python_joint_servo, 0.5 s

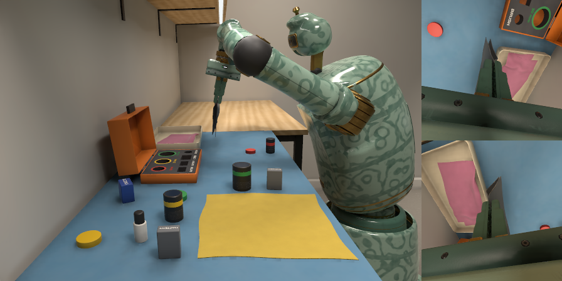R joints 156 38 -98 105 -103 112 -64, 552 -153 967, 23 3 -97, -97 -7 -23, 3. L joints 145 23 -84 101 -117 126 -50, 534 68 966, 23 3 -97, 97 7 23, 3. Torso joints 71. Base. Camera 452 1104 1087, 10 -96 -24, -99 -10 -3
right.servo_j([2.717, 0.661, -1.710, 1.836, -1.796, 1.953, -1.113])
right.gripper.move(0.003)
left.servo_j([2.539, 0.400, -1.460, 1.767, -2.036, 2.205, -0.870])
left.gripper.move(0.003)
torso.move(0.071)
base.move(0.000, 0.000, 0.000)

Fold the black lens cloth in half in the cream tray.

right.servo_j([2.682, 0.781, -1.736, 1.792, -1.920, 1.919, -1.258])
right.gripper.move(0.000)
left.servo_j([2.524, 0.211, -1.504, 1.566, -2.122, 2.115, -0.860])
left.gripper.move(0.000)
